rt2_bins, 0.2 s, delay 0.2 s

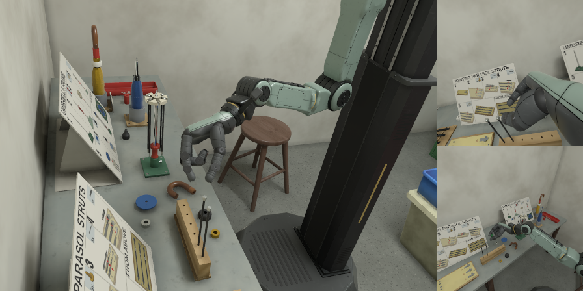R 565 278 243, 18 78 -60, 97 -24 -1, 9, tips 20 36 149, 21 76 150, 8 52 89, -13 48 80. Base. Camera 759 895 757, -29 -78 -55, -96 27 12

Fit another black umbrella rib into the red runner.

0 128 134 122 128 127 129 236 128 128 128 128 128 128 128 128 128 128 128 128 128 128 128
